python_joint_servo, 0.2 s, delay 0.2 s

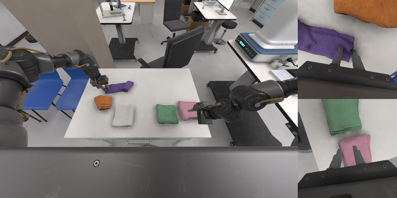R joints 102 53 -143 144 -26 -40 58, 357 -251 883, 31 31 -90, 94 0 33, 34. L joints 88 34 -119 72 -53 9 -39, 609 337 815, 8 -10 -99, -18 98 -11, 29. Torso joints 752. Base. Camera 119 0 1433, 53 0 -85, 0 -100 0
right.servo_j([1.779, 0.923, -2.504, 2.506, -0.454, -0.700, 1.020])
right.gripper.move(0.034)
left.servo_j([1.529, 0.599, -2.078, 1.254, -0.929, 0.153, -0.674])
left.gripper.move(0.029)
torso.move(0.752)
base.move(0.000, 0.000, 0.000)

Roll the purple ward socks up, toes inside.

right.servo_j([1.781, 0.922, -2.504, 2.504, -0.455, -0.697, 1.021])
left.servo_j([1.512, 0.616, -2.058, 1.245, -0.894, 0.188, -0.689])
left.gripper.move(0.019)
